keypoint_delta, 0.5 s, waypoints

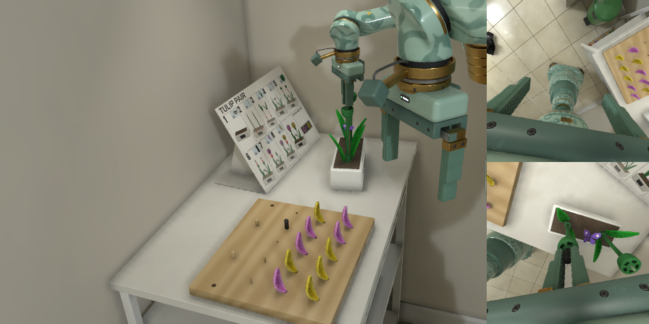R 243 549 1350, 1 100 1, -25 0 97, 11. L 197 346 587, 0 100 0, -33 0 94, 110. Base. Camera 817, -5 47 88, 100 10 0

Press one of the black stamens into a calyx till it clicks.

R499505500498500510503500490 L500500500 B500500500
